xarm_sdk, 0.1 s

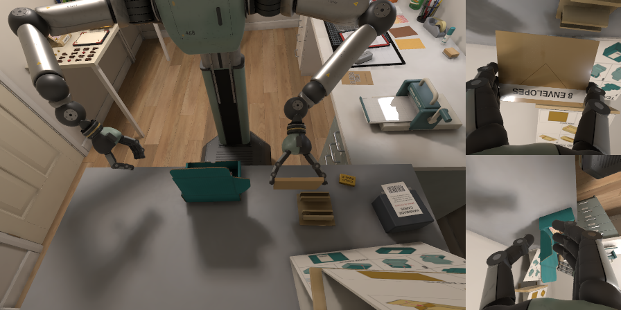R 555 -249 1014, 16 48 -86, -95 31 -1, 30, tips 0 -25 145, 23 23 146, 0 23 146, -23 23 146. L 625 306 993, 90 -2 -44, 1 100 -2, 126, tips 0 81 142, 23 -77 145, 0 -79 144, -23 -80 143. Base. Camera 981 195 1666, -56 -12 -82, -5 99 -11
right.set_servo_cartesian([554.8, -249.1, 1014.5, -179.6, 30.3, -108.1])
right.set_gripper_position(205)
right.move_thumb(0.0, -25.0, 144.8)
right.move_index(23.0, 22.7, 146.3)
right.move_middle(0.0, 23.2, 146.4)
right.move_ring(-23.0, 23.0, 146.3)
left.set_servo_cartesian([625.2, 305.8, 993.2, -177.4, 63.6, -178.2])
left.set_gripper_position(850)
left.move_thumb(0.0, 80.6, 141.9)
left.move_index(23.0, -77.5, 144.7)
left.move_middle(0.0, -78.7, 143.8)
left.move_ring(-23.0, -79.9, 143.3)
base.move(0.0, 0.0, 0.0)

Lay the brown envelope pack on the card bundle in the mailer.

right.set_servo_cartesian([554.8, -249.2, 1014.4, -179.6, 30.3, -108.1])
right.set_gripper_position(208)
right.move_thumb(0.0, -25.1, 144.8)
right.move_index(23.0, 22.8, 146.2)
right.move_middle(0.0, 23.5, 146.2)
right.move_ring(-23.0, 22.8, 146.3)
left.set_servo_cartesian([599.2, 272.0, 993.1, -177.7, 55.8, -178.2])
left.move_thumb(0.0, 68.0, 147.3)
left.move_index(23.0, -71.8, 146.7)
left.move_middle(0.0, -73.0, 146.3)
left.move_ring(-23.0, -71.7, 146.8)
base.move(0.0, 0.1, 0.0)
